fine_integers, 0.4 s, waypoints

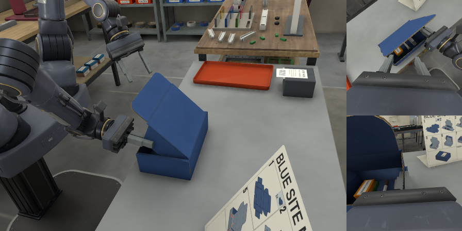R 541 -78 116, 98 -1 -20, -1 -100 -1, 2. L 452 101 234, 52 -34 -78, -68 -72 -14, 59. Base. Camera 833 -616 618, -30 77 -57, 95 30 -9
54117,-7807,11564,-24300,248,-19869,208,45247,10095,23428,26302,-11262,9790,5890,0,0,0

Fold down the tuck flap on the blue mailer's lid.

54121,-7797,11579,-24260,277,-19932,46,46226,6705,26799,25692,-14331,6590,7170,11,9,0
